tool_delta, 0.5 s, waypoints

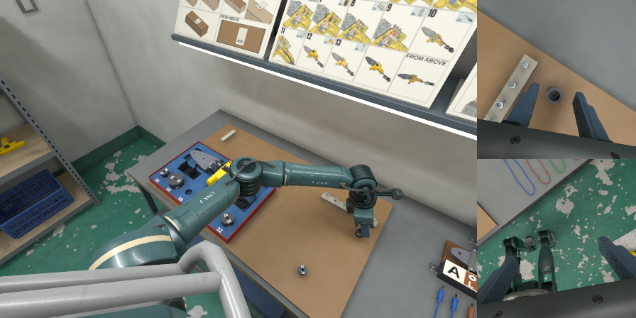R 319 402 -114, 0 100 0, 46 0 -89, 110. L 368 691 384, 32 94 -12, -35 0 -94, 47. Base. Camera 1561, -3 71 71, 100 4 0

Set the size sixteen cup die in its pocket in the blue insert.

L491500523500500500493 B500500500
